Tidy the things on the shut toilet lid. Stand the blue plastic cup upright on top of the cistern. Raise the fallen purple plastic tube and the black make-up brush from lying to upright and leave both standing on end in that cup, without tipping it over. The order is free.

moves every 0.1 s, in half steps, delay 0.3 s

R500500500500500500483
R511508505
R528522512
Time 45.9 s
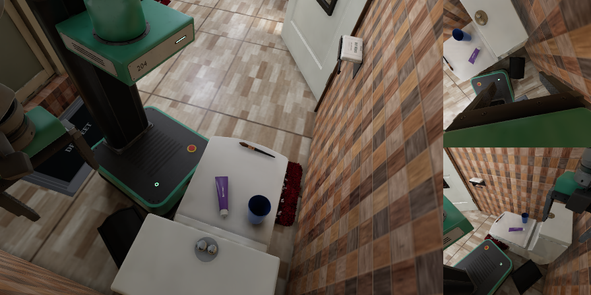C555 R433603300500600500442500419110e431495383

R553542520499500498500
R573560528495502495500
R589572532494502492500
R596576536494502492500
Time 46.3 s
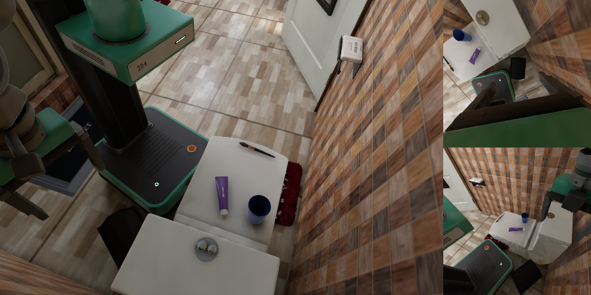C555 R437606301500600500442500419104e432495383

R596576534494502492500
R592574535494504492500
R592574535494504490500
R594576536494502490500
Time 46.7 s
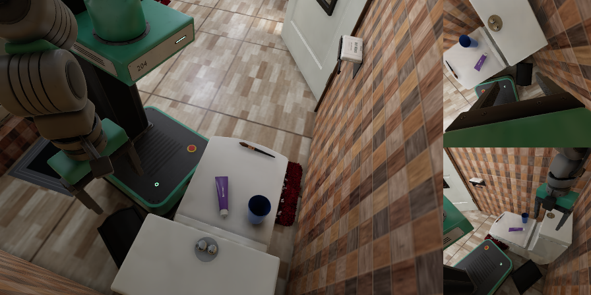C555 R453619307504600497441500419093e437496383

R593574533492502492500
R594576534492502492500
R593574533494502492500
R594576534494502490500
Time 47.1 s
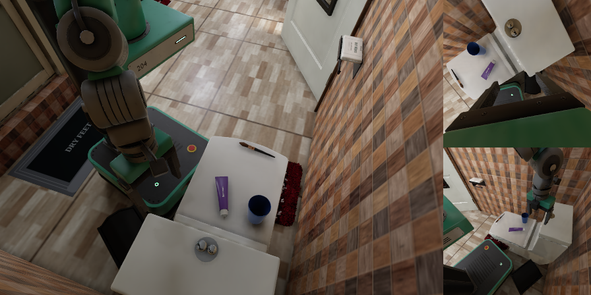C555 R471634314509599493439500421093e443500381

R594576534494502490500
R593576533492502490500
R593576531492502492500
R593578531492502492500
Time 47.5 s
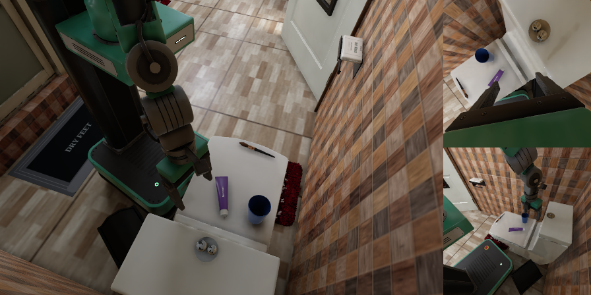C555 R489649320514598489438500422093e453506378

R595580532494502492500
R594578529494504490500
R592580529494504490500
R590580528492502490500
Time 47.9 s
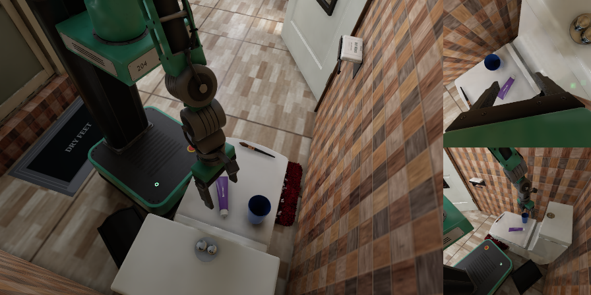C555 R507664327518597484436499423093e464516376

R583578524492502492500
R575574520494502492500
R558560514
R536542505
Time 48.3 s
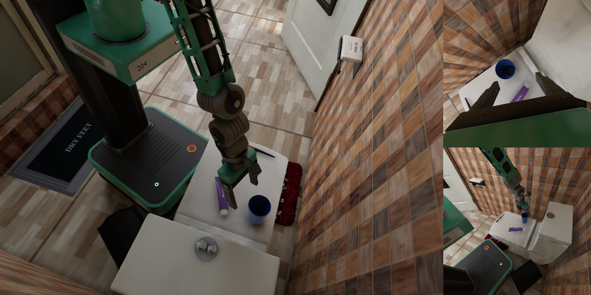C555 R525679332523595480435500424093e477530376

R519524499499500498500
R509514498
hold
hold
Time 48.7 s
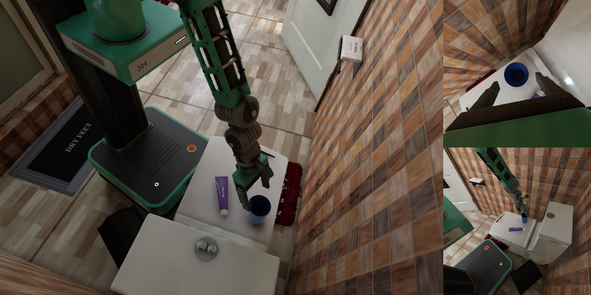C555 R535690335525594478434500425093e485542378

R501502498
R505516495
R511534490
R516554486
R519564482498500499500
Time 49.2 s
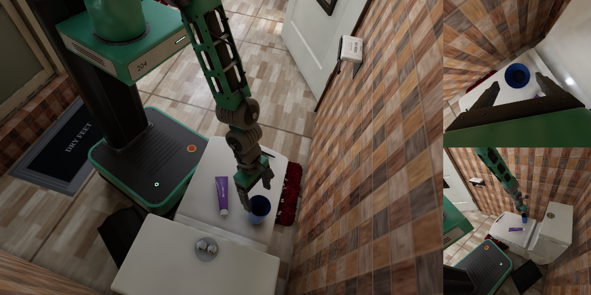C555 R535691334526594478434500425093e485545378

R519562482
R516550488498500499496
R511534490
R506524493
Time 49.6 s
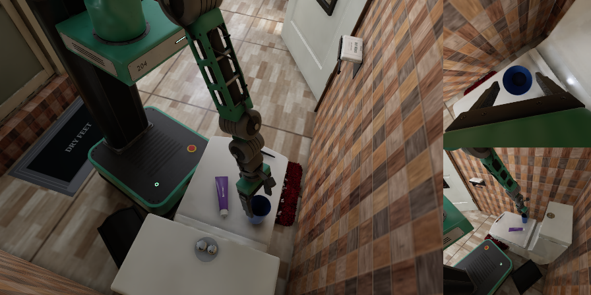C555 R538700332526594478434500425093e487555377

R503514497
hold
R500498500500500500496
R500498500
